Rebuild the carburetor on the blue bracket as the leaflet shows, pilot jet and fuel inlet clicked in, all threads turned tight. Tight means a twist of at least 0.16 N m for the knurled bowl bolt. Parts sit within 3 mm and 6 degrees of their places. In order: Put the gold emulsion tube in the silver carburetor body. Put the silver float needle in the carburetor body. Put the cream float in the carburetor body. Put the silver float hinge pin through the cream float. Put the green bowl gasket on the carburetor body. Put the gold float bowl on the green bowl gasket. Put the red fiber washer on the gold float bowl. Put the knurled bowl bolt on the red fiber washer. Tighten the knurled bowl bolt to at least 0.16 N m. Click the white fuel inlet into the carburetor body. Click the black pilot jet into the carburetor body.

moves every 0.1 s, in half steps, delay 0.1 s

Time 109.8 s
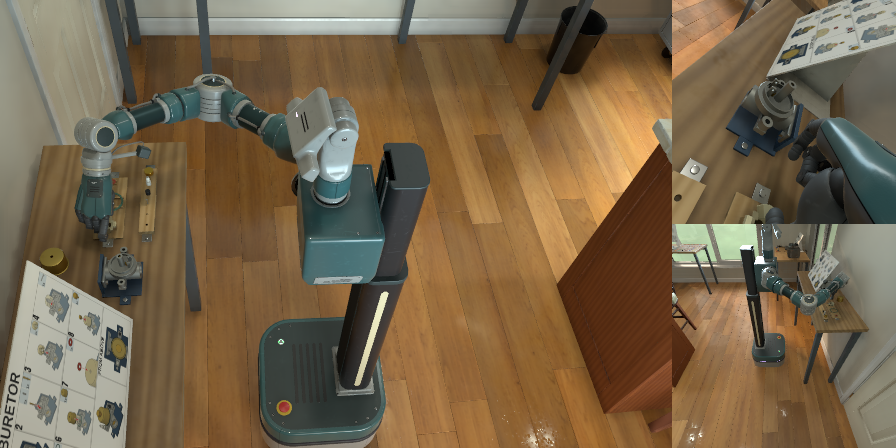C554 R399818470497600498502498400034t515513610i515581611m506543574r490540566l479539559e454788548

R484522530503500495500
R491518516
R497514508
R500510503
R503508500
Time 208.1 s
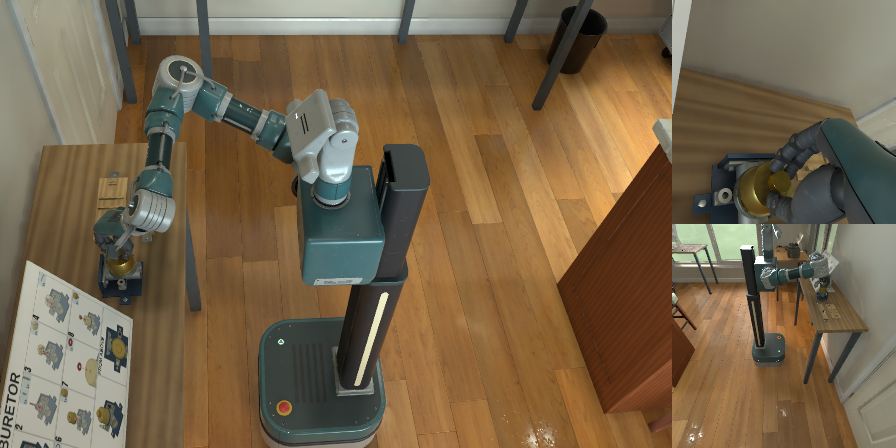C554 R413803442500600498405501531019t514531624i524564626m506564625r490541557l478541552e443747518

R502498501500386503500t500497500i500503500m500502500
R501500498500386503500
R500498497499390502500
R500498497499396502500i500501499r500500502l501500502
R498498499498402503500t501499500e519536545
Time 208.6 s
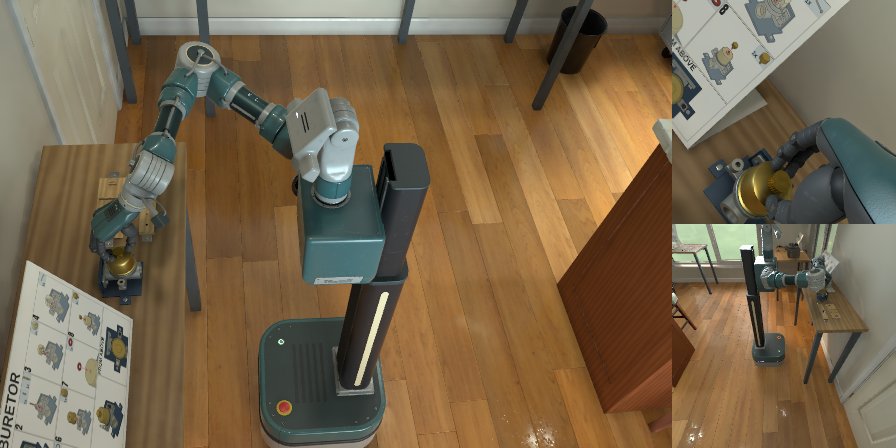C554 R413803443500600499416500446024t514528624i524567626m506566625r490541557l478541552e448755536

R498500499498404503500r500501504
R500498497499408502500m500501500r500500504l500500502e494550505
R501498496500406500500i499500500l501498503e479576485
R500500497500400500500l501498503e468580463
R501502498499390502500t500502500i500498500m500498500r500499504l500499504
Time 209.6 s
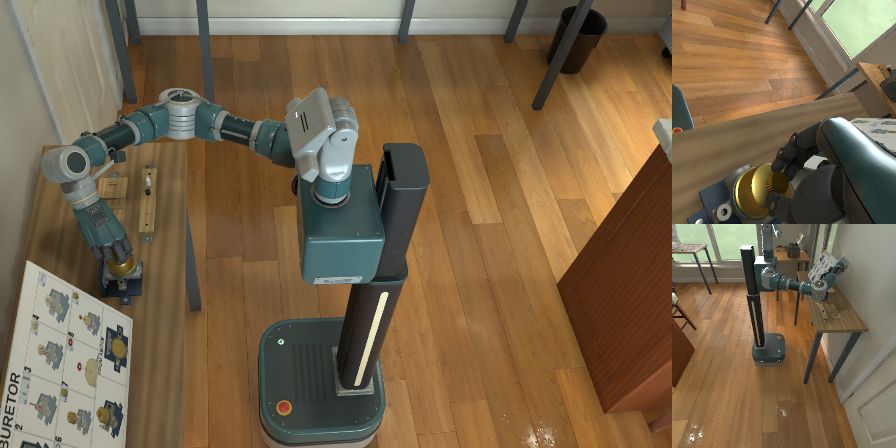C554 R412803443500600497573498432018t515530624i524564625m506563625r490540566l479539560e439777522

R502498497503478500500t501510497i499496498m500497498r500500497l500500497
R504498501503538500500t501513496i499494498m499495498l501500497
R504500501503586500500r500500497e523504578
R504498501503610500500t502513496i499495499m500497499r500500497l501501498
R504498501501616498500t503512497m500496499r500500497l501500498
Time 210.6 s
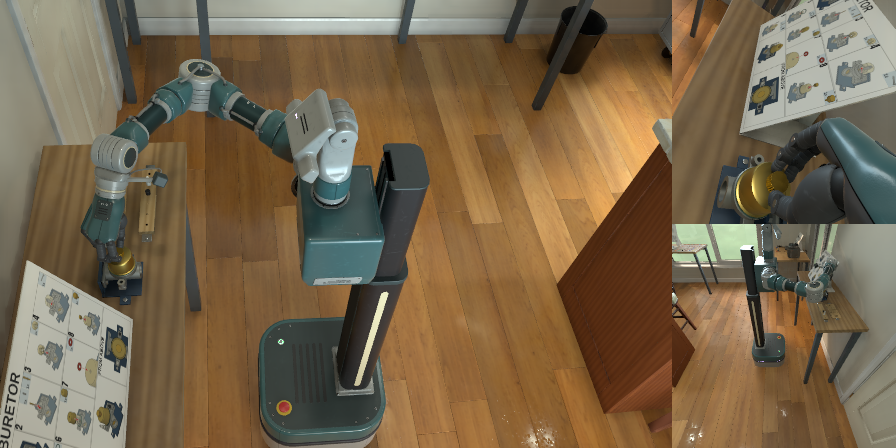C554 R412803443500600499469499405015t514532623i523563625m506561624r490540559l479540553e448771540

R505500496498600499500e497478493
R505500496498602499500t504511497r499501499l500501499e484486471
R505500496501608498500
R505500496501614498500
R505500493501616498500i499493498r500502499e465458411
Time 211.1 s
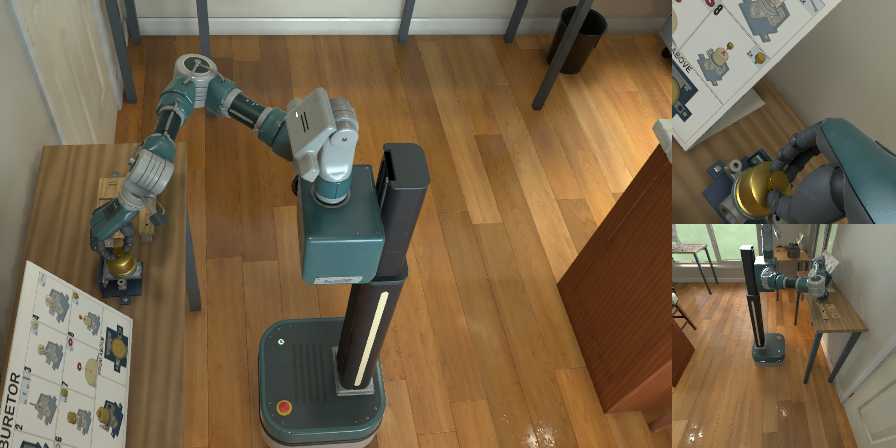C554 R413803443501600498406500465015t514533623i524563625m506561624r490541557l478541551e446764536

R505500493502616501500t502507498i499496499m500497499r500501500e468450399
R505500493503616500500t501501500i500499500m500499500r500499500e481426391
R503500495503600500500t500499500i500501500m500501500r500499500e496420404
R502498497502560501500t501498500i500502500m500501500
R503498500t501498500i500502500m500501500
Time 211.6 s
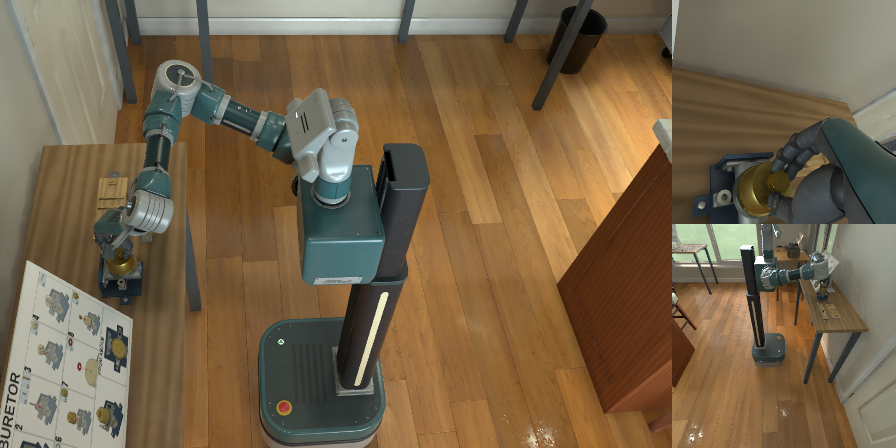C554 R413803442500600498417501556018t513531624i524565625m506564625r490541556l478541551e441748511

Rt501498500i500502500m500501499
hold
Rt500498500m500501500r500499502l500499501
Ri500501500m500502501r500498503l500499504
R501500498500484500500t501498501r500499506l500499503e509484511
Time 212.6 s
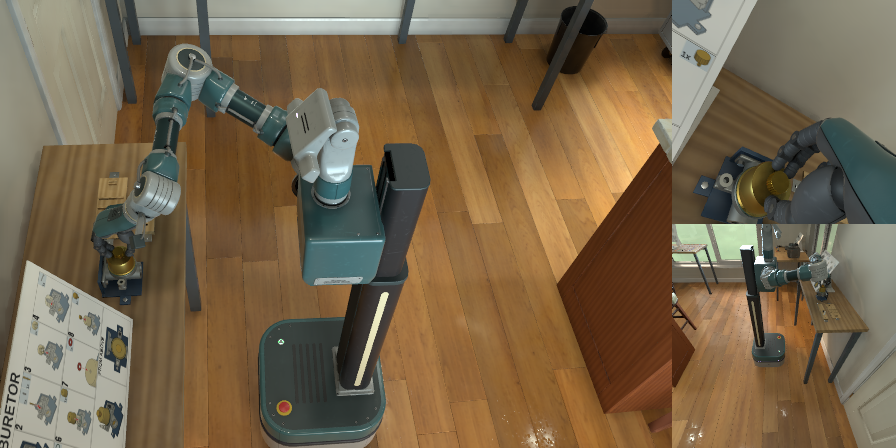C554 R413803443500600499400500496026t515526625i524567625m506567625r490539563l479539558e445747524

R501500498499390502500r500500502
R501498498498398503500
R501498498498404503500r500501501
R500498497499408502500
R500498497497408500500
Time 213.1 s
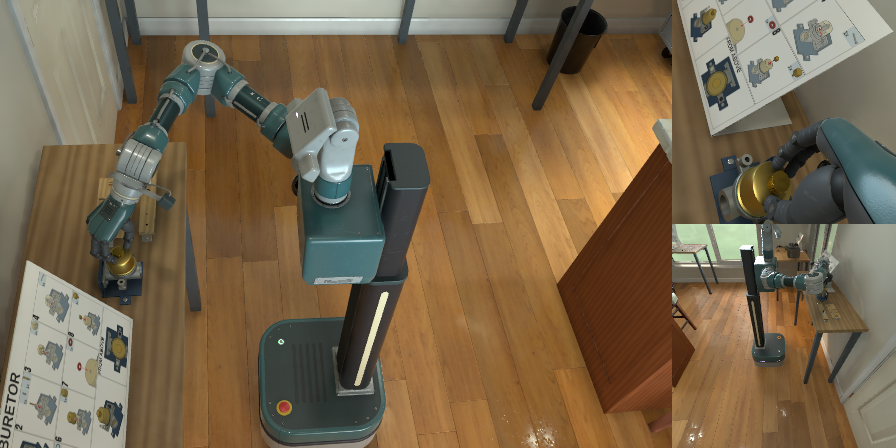C554 R413803443499600499441499419026t515526625i524567625m506567625r490540566l479539560e450758541

R501498496497406500500e477580484
R500500497499398502500e464590457
R501502498500388503500t500505500i500496500m500497501
R502500497500384503500t500506500i500495500m500496501
R503498495500384503500i500495500m500495500
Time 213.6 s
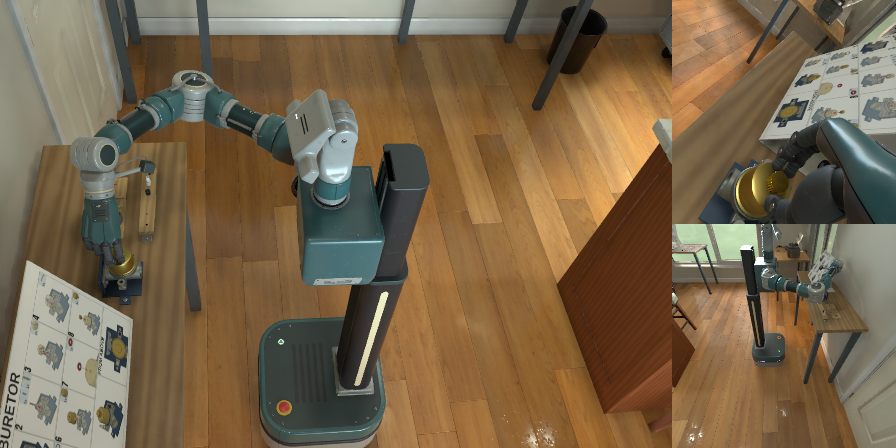C554 R412803443499600498525498403022t515529625i524565626m506566626r490540566l479539560e444775535

R503500495502384501500t500505500i500494500m500494500e459500398
R502498497502398501500t500500499i500496500m500494500
R502500497502438501500t500503499i499498499m500499499
R503500500502488501500t501517495i498492497m500495497r500500499l500500499
R502500501503544500500t502529490i498488495m500492495r500500497l501500497
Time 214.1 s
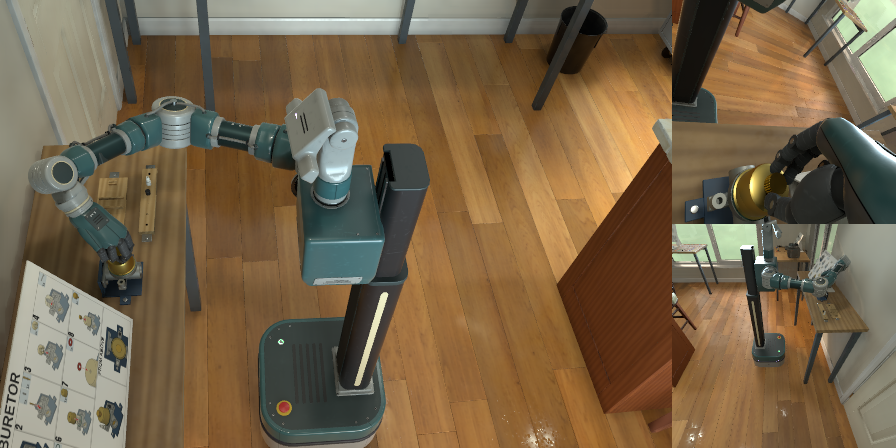C554 R412803442500600497586499448016t516529625i524562626m506560625r490540566l479539560e437776514

R502500501503580500500t502527490i498487496e521502571
R504498501501596498500m500491496r500500497l501501497
R504498498501600498500t506527489i497486495m499488495r500500497l501500497
R504498498498600499500t509529488i497484494m499486494l500500498e535490576
R503498500498600499500t510533485i497483493m499484492r500500497l500500498
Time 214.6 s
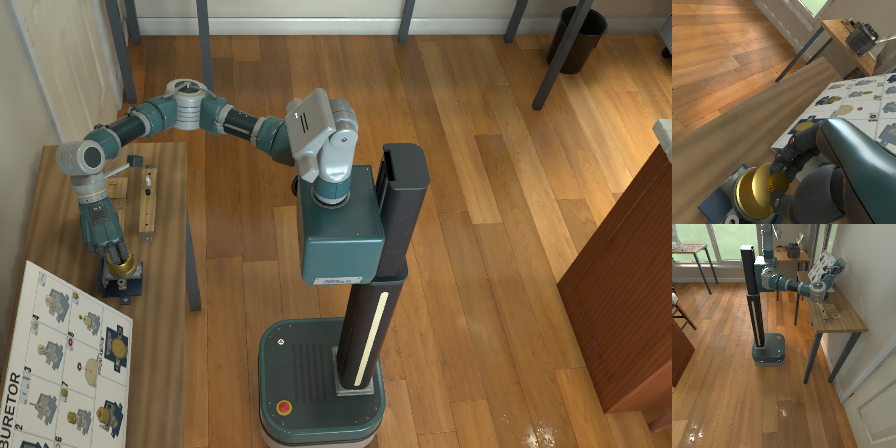C554 R412803443500600499531499405013t511533624i524561625m506561625r490540561l479539555e442776529

R503498500500600500500t510530487i497485494m500486494l500500498
R504498498500600500500t511532485i496483493m500485493r500501497l500501498e527462541
R504498498500600500500t512532485i495483493l500501498
R504498498500600500500t513532485m498484492
R504498498501602498500t515532485r499501499l500501499
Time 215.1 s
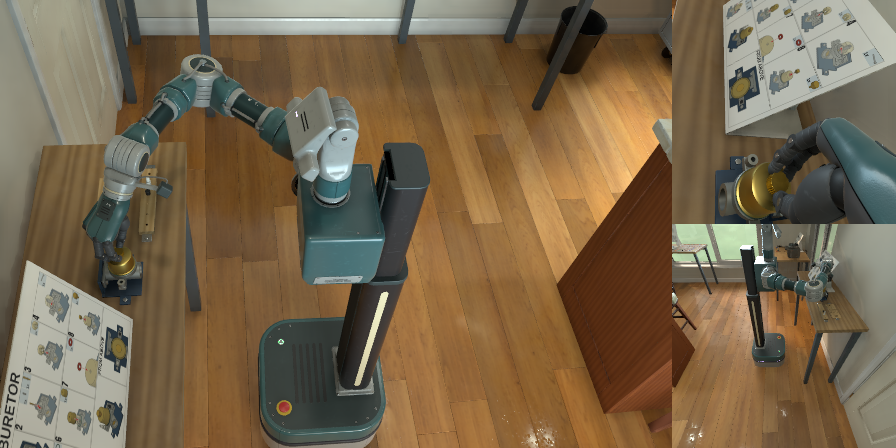C554 R412803443500600498440498420011t508535623i526560625m507561625r490541557l479540552e449767542

R504498498500590500500
R502498497500556500500t518531485l500501499e491476479
Rt519531486i495482493r500501499
Rt520531486
Rt521531485i495482492r500502499
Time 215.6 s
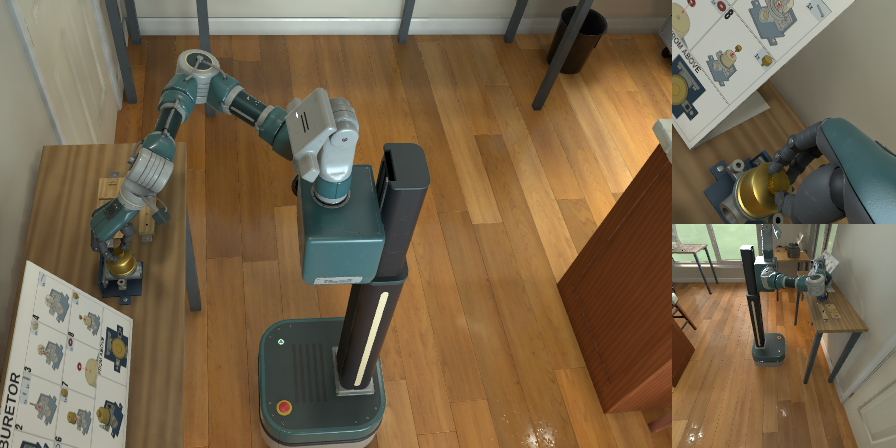C554 R413803443500600498413499451009t508535623i526559625m504559624r490543556l478542551e447762538

R501498498502502501500
Rt522532485
hold
Rt513522492i495487495m501491496
Rt504505499i498497499m500498499
Rt500499500i500501500m500501500
Rt501499500i500501500m500501500
Rt501498500i500502500m500502500
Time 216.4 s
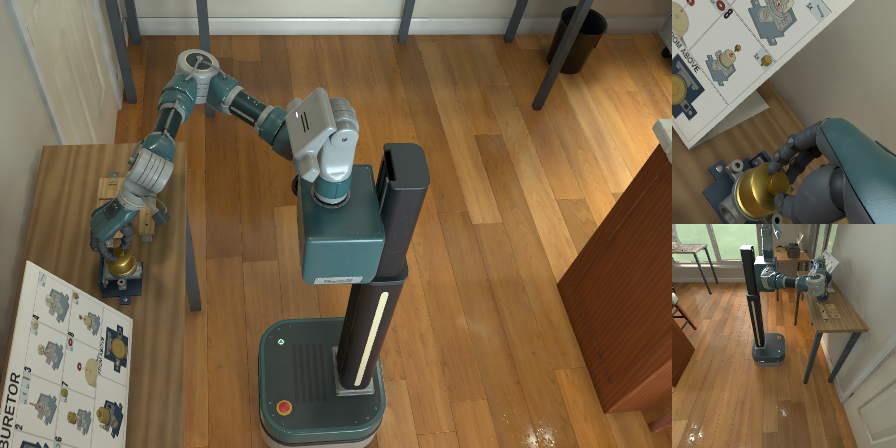C554 R412803443500600498413499451013t506533623i527561626m504561625r490543556l478542551e447762538

Rt501498500i500502500m500502500
Rt503493500i500507500m500507500r500499502l500499501
Rt506493500i498506499m501507500r500498505l501497503
Rt506495501i498504500m501505501r500499504l501498505
Rt505499501i498501500m502500500r500497504
R504498498500488500500m501499500r500498504l500500502
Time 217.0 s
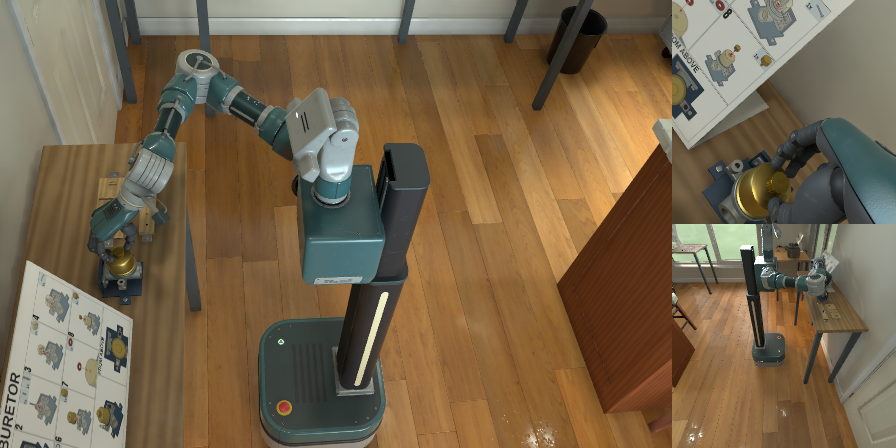C554 R412803443500600498413499451027t512526624i525568625m505568625r490542560l479539554e447762538

R504500498502452501500l500500502
R501500498502420501500
R500500500500406500500r500500502l500500502
R498498499499402502500
R500498497499402502500r500500502l501500502
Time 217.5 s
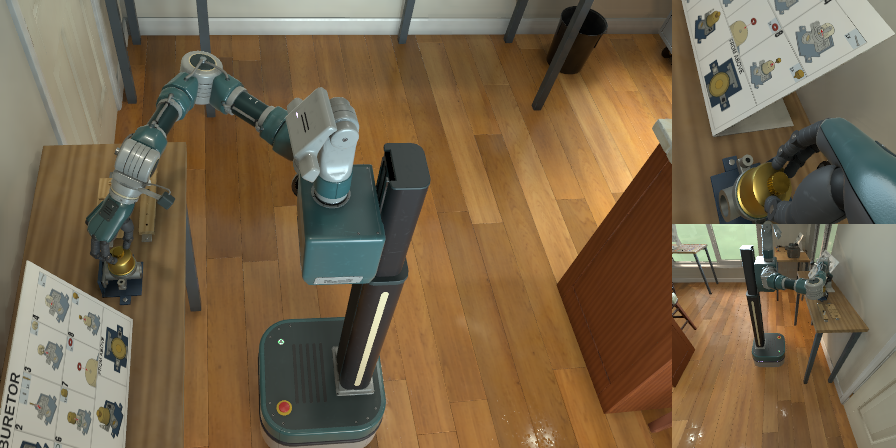C554 R413803443500600499443499418026t514526624i524568625m506568625r490540564l478539557e449766541

R500500497499400502500t501502500i499499500m500499500r500501501
R501500496499398502500t501505500i499495500m500496500
R502500497499398502500m500496500
R502498497499426502500t500504500i500495500m500496500
R502498497499468502500t500499500i500495500m500496500
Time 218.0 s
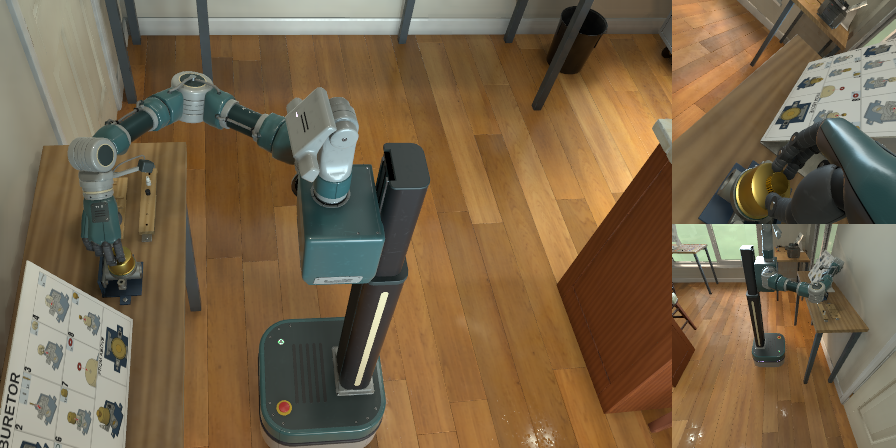C554 R412803443500600498527498404019t515530624i523564625m506565625r490540566l479539559e443775532

R503500500502530501500i500495500m500496500e511484522
R504500501503582500500i500500499m500495500
R503498502501606498500m500495500
R502500501498606499500t501510497i499494498m500496498
R502502501498602499500t502522493i498487497m500489495r500500497l500500498e526460536
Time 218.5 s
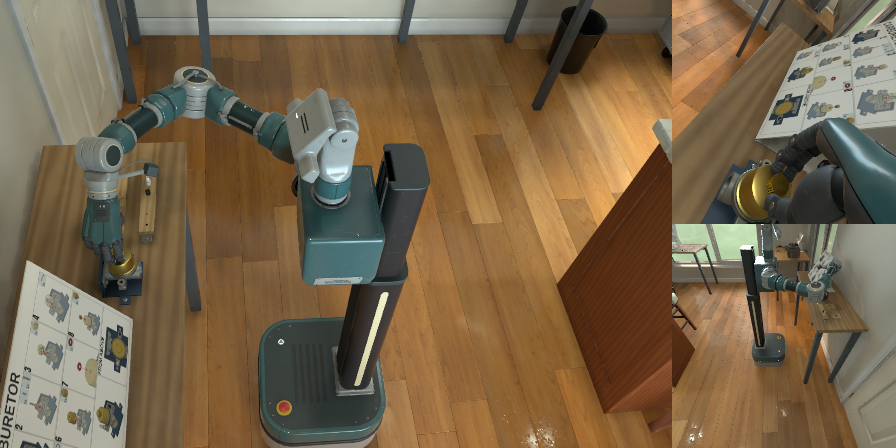C554 R412803443500600499488499401018t515529624i524562625m506561627r490540566l479539559e448771540

R503500500500598500500t503532487i497482494m499484491
R503500500500598500500t505531487i497482494m499483491r500500497l501500497e501472496
R503500500501604498500t508531487r500500497e481504472
R500500500501608498500t511530487i497486494m499481490l501501498e469508451
R499498502502580501500t515529487m498479489r500500497l500500498
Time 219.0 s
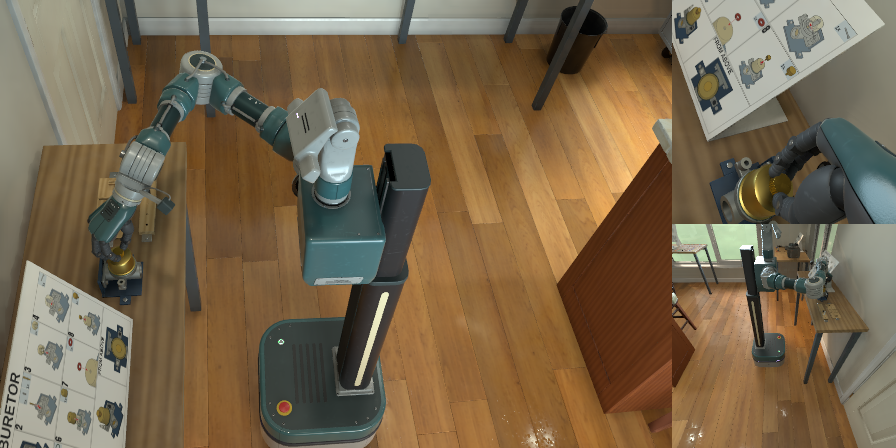C554 R413803442501600498422499437011t507534623i524556625m507563626r490540562l479539556e448766539

R500498503500538503500t518529488r500500497l500500498
R501498506502512501500t520529487l500500498
Rt521529487m501480490r500501497l500501498
Ri496487494l500501498
R498498503502502501500
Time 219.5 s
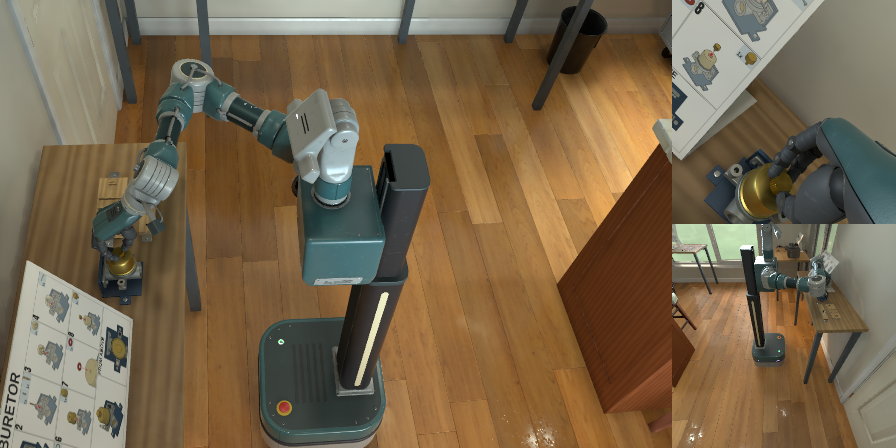C554 R413803442500600497405499468009t506536622i525556624m503562625r490541558l479540553e445765534

Rt517524490i496487494m502483492
Rt508510497i498495498m501493497
Rt499500500i500501500m499500500r500500501l500500501
Rt500499500m499501500
Rt500499500i499501500m499503500
R502498501t500498500m500503500
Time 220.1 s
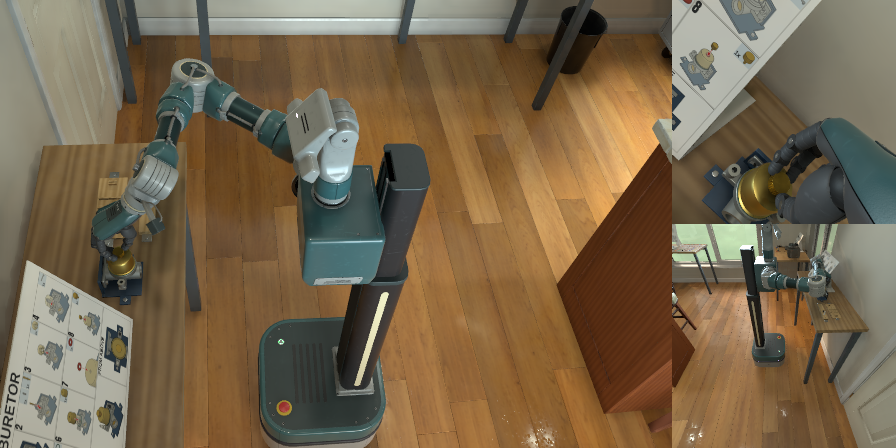C554 R413803443500600498405499468013t505533622i526560625m503562626r491541558l478541552e445765534

Rt501496500i499503499m500505500
Rt505493501i500507499m501505500r500500503l500500502
Rt507494502i499508500m502503500r500500504
Rt507496502i498507501m503501500r500499503l501499505
Ri498502501r500500502
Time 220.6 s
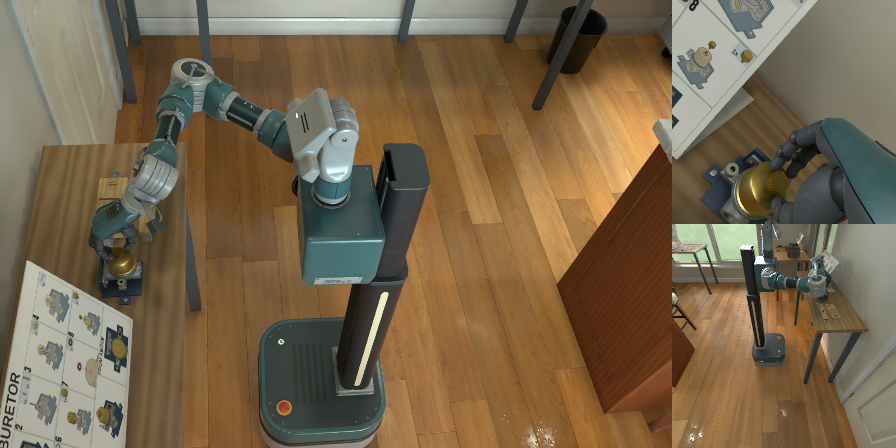C554 R413803443500600498405499469026t510527623i525567625m504569626r491541560l478541554e445765534

Rt503500500i499499500r500500502l500499504
hold
Rt501500500r499500502
Rr499500502
R501500498500496500500r500500502
R501500498500466500500r500500502
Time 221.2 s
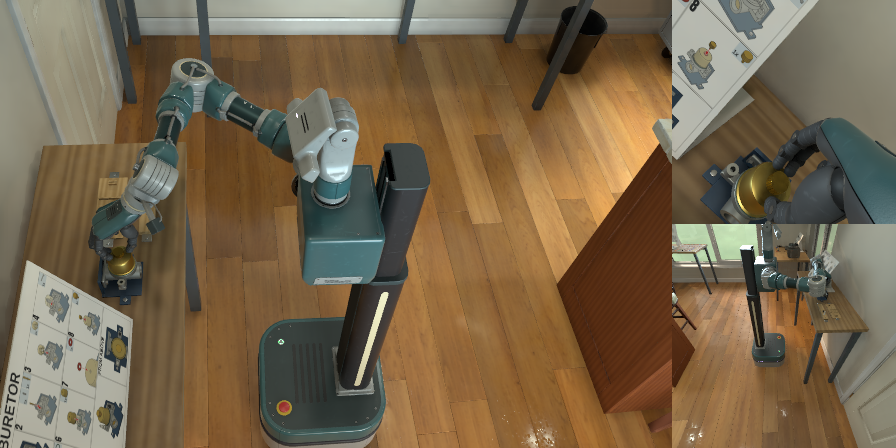C554 R413803443499600498405499468028t515525624i523568625m506569626r490540565l478539559e445765534

R501500498500426500500
R502498501500402503500
R500498500500398503500
R500498497499398502500
R501500496499398502500
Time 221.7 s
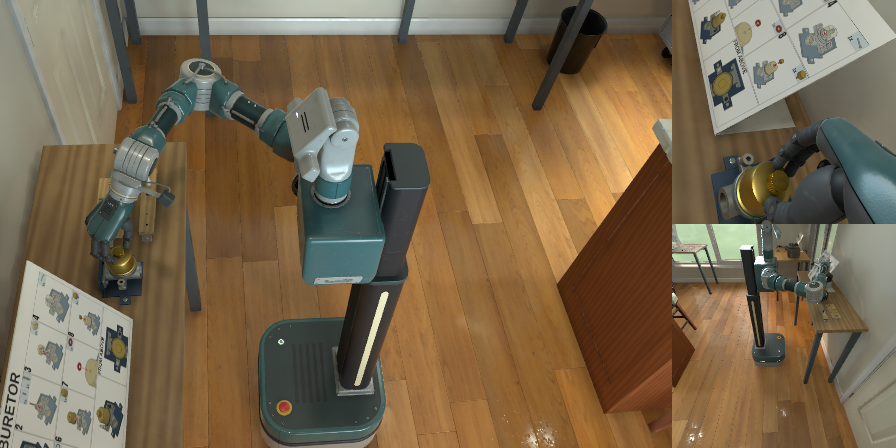C554 R412803443500600499446499416028t515525624i524568625m506569626r490540566l478539559e448771541

R501498496499396502500t500502500i500498500m500497500e478548465
R501500498499390502500t500505500i500496500m500495500
R502500497499390502500i500496500m500495500
R502498497499424502500t500505500i500496500m500494500
R502498497500470500500t500504500i500496500m500494500
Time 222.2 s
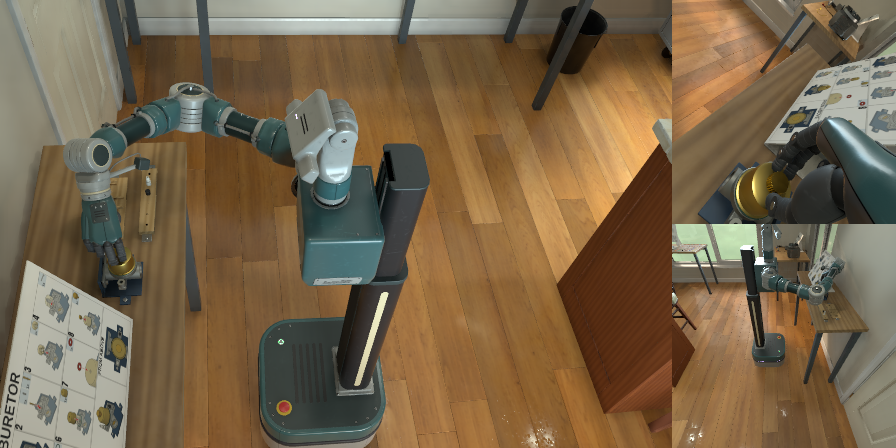C554 R412803443500600498534498406020t515529625i524565625m506564626r490540566l478539559e443780531

R503498500502534501500t500500499i500496500m500494500
R503500500501584498500i500495500m500499499
R504500501501608498500t501508498i500498499m500497498
R503500502500608500500t503522494i499493497m500491495r500500497l501500498e530468555
R502500501500606500500t504532488i498488495m499483492
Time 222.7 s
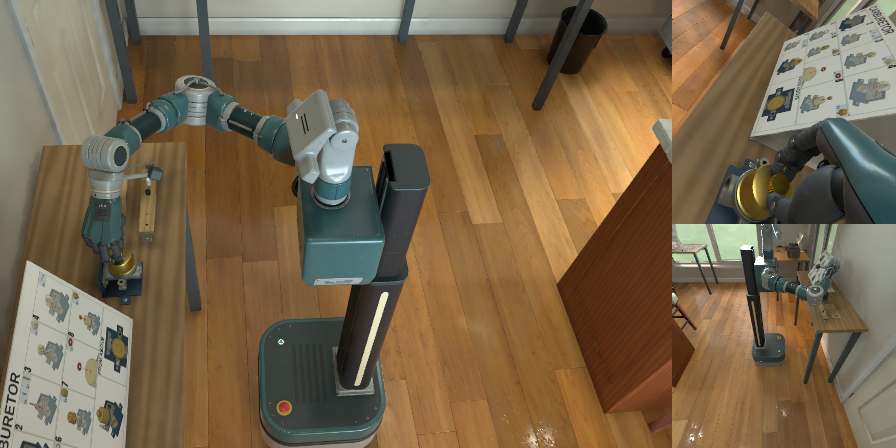C554 R412803443500600499486499401016t514530624i524561625m506562626r490540566l478539559e445779536

R503500500498604499500t505533486i497485494m499481490r500500497l501501497
R501500498500606500500t508531487m499479490r500500497e493492490
R500498497501610498500t511530487l501500498
R501498498501602498500t514530487m497478489r500500497l500500498
R502498501500564500500t518530487i497489496m494477489r500500497l500500498
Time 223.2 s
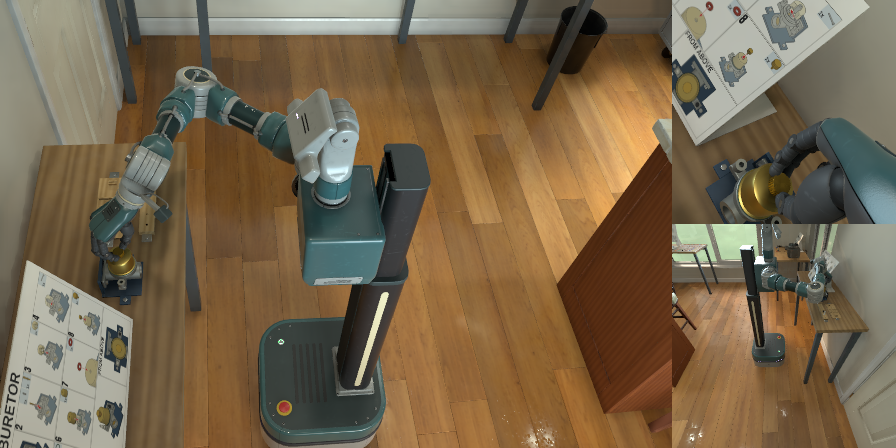C554 R413803442500600498413499451010t504535623i524558624m511563626r490540561l479540555e446773537

Rt521530486m497479489l500500498
Ri496487495m501484492r500501497l500501498
Ri496483493m495483491l500501498
hold
Rt517528487i496480492m500491495r500501499l500501498
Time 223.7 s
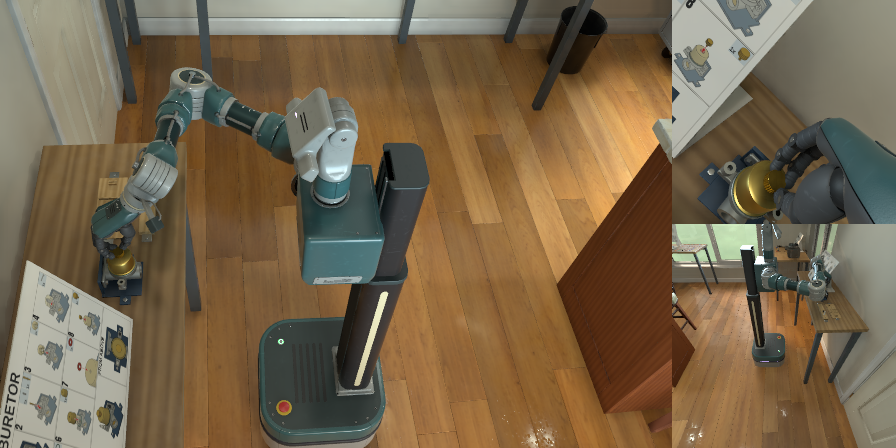C554 R412803444499600498405499469004t509537622i525563626m504550621r490541557l478541552e444772533

Rt512518493i496486495m501500500l500501499
Rt503504499i498496499m501502501l500500501
Rt500499500i499501500m500503501r500499501
Rt500499500i500501500m499503501
Rt501498500i500502500m499504501
Rt501498500i500502500m499505501
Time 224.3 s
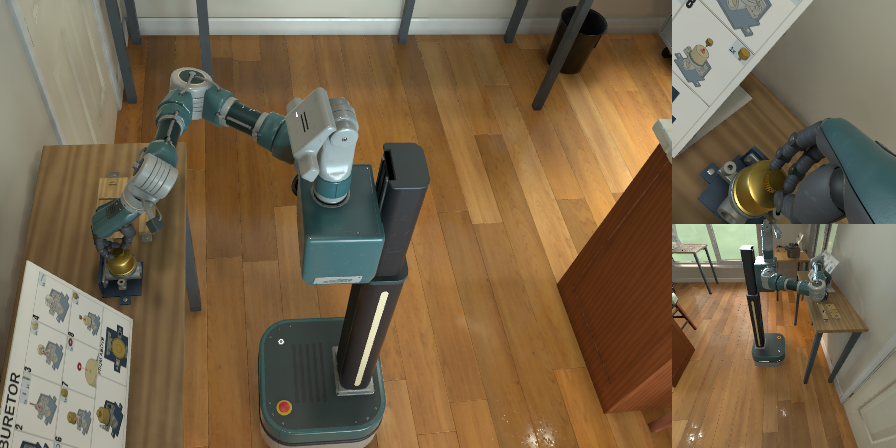C554 R412803444499600498405499469007t508535623i525565626m504549620r490541558l478541552e444771533

Rt503492501i499506500m499513503r500500502l500500501
Rt504491501m500519504r500498503l501498503
Rt504493501i499502499m503520504r500500505l500499502
Rt503497501i499498500r500500504l501498503
R503496500t502499501i499498500m503502501r500501503l501499503
